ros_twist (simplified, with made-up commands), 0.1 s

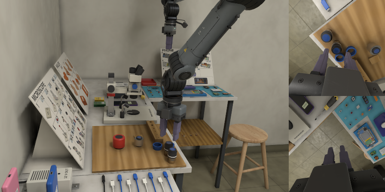R 300 -300 335, 0 0 -100, 0 -100 0, 17. L 115 341 92, 0 0 -100, 97 -26 0, 43. Base. Camera -65 1187 515, 30 -90 -31, -94 -33 5

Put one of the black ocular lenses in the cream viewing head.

right_twist: {linear: {x: 0.000, y: 0.000, z: 0.000}, angular: {x: 0.00, y: 0.00, z: 0.00}}
right_gripper: {position: 0.017}
left_twist: {linear: {x: -0.007, y: -0.003, z: -0.116}, angular: {x: 0.00, y: 0.00, z: 0.00}}
left_gripper: {position: 0.043}
cmd_vel: {linear: {x: 0.000, y: 0.000}, angular: {z: 0.00}}
